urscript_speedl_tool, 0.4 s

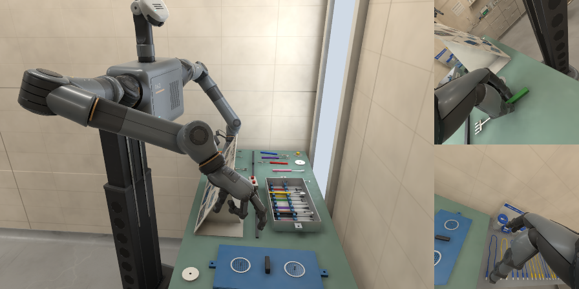R 48 461 616, 0 100 1, 89 0 -45, 96, tips 17 -13 122, 29 106 123, 6 107 125, -13 40 66. L 40 793 1494, 0 100 0, 23 0 97, 9, tips 17 -31 124, 24 -57 125, 6 -57 124, -13 -40 66. Base. Camera 810, 0 40 91, 100 1 0

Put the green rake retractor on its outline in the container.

speedl(in_tool([0.000, 0.000, 0.000, 0.00, 0.00, 0.00]), a=5) # right
rq_move(0) # right
set_thumb([0.000, 0.000, 0.000]) # right
set_index([0.000, 0.000, 0.000]) # right
set_middle([0.000, 0.000, 0.000]) # right
set_ring([0.000, 0.000, 0.000]) # right
speedl(in_tool([0.002, 0.001, -0.048, 0.00, 0.00, 0.00]), a=5) # left
rq_move(255) # left
set_thumb([0.003, -0.031, -0.011]) # left
set_index([-0.003, 0.018, -0.005]) # left
set_middle([0.000, 0.016, -0.007]) # left
set_ring([0.000, 0.000, -0.010]) # left
set_base([0.000, 0.000, 0.000])
